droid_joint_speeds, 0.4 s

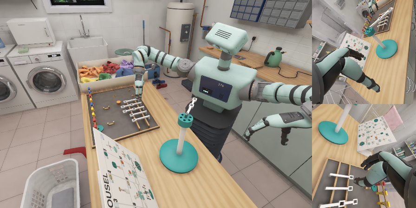R joints 71 97 -40 118 124 -74 30, 468 -276 190, 1 1 -100, 82 58 1, 36, tips 13 15 105, 18 64 106, 3 63 105. L joints -55 134 91 74 164 -97 -9, 502 293 309, 1 1 -100, -47 88 0, 81, tips 13 10 103, 18 -89 104, 3 -90 105. Torso joints 200. Base. Camera 935 231 647, -61 -51 -60, -66 75 2

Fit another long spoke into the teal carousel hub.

[-0.80, 0.12, 0.02, -0.47, 0.87, 0.19, -2.29, 0.56, 0.000, 0.000, 0.000, 0.000, 0.000, 0.000, 0.000, 0.000, 0.000, 0.00, 0.00, 0.00, 0.00, 0.00, 0.00, 0.00, 0.00, 0.000, 0.000, 0.000, 0.000, 0.000, 0.000, 0.000, 0.000, 0.000, 0.000, 0.000, 0.000, 0.000]
